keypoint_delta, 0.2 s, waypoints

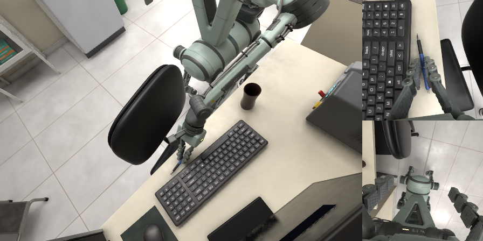R -187 334 589, 0 100 0, -71 0 71, 116. L -90 686 165, -32 86 -39, -77 0 63, 9. Camera 707, -13 90 42, 99 14 0

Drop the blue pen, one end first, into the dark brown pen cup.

R500500500 L501497500508500495495500506
